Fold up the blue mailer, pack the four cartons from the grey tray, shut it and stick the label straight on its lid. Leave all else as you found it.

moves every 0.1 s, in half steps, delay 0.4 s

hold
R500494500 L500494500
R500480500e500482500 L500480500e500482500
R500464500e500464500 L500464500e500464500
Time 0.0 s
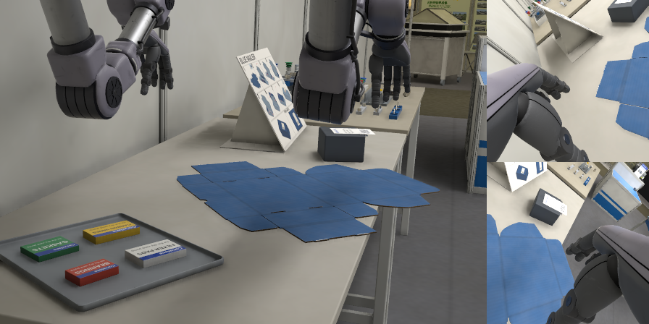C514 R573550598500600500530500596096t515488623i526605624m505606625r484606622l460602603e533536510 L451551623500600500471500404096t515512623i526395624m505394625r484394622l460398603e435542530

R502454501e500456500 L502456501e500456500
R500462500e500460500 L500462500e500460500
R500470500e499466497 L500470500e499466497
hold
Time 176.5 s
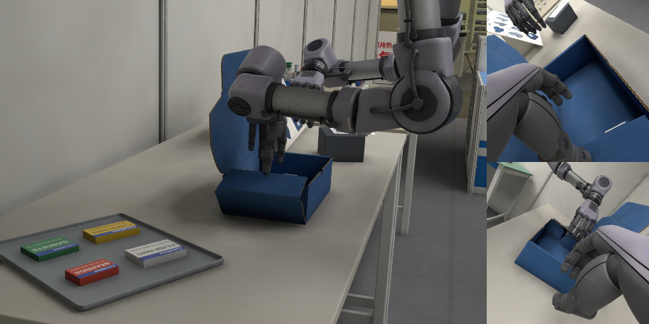C514 R542572649490594467472466410030t515525624i523570626m505570625r487569622l467570609e616527648 L517581574497600502478501402076t515499624i525408626m505408625r485408622l462408608e570536497

L502498501t497487502
Lt498491501m500497500
Lt500501500
hold
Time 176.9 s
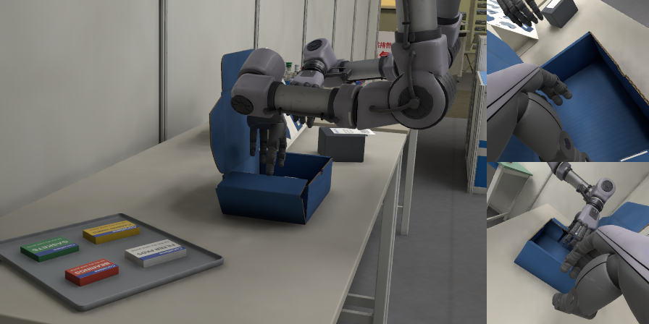C514 R542572649490594467472466410030t515525624i523570626m505570625r487569622l467570609e616527648 L518584580499600494481494402086t516509623i525408626m505408625r485408622l462408608e572536511

Lt501504500
hold
R499500494t500498500i500501500m500501500r500502500l500502500 L500496500t501500500m500501500l500502501
R489502462509502497500t500495500i500504500m500505500r500505500l499505500 L498464492504502501500t500496500i500504500m500505500r500504500l501505501
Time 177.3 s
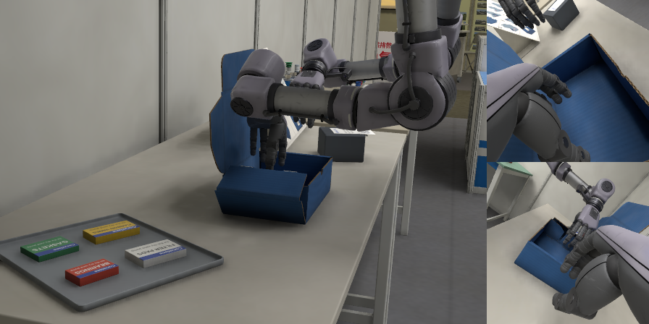C514 R542572649490594467472466410030t515525624i523570626m505570625r487569622l467570609e616527648 L518584581499600498480498402079t514499625i525405626m505404625r485404622l462408608e572537510

R478508421522504493500t500492500i501508500m500508500r499508500l498508500 L495430482511502498500t500492500i499507500m500508500r501507500l501505501
R470510397524506492500t500490500i501510500m500510500r499510500l498510500 L489440462520504494500t500490500i499510500m500511500r501510500l501504501
R469510398522506493500t500488500i501511500m500511500r499511500l498510500 L485474447529504493500t500498500i500501500m500501500r501506500l500501500
R468510403519506493500t500488500i501511500m500511500r499511500l498511500 L483494441534506491500t501485500i500507500m500504500r501506500l501503500
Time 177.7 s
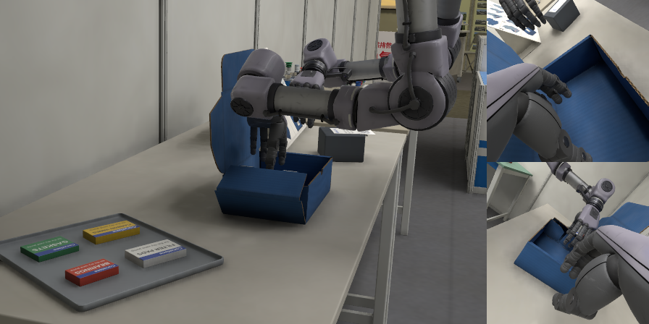C514 R542572647490594468472467410031t515524624i523570626m505570625r487570622l467571609e616527648 L518583581500600499480499402082t515501625i525405626m505405625r485404622l463409608e572537510

R468510403516506494500t500490500i501509500m500509500r499509500 L485500440537506491500t500501500i500501500r500500499
R467510404513504494500 L481504437535504490500t500498500i500503500m500504500r500502500
R469514408513504494500l500501500 L481510435535504490500t500496499i500503500m500503500r500501500
R473532420512504496500 L476522427534502491500t501480497i499510499m500505499
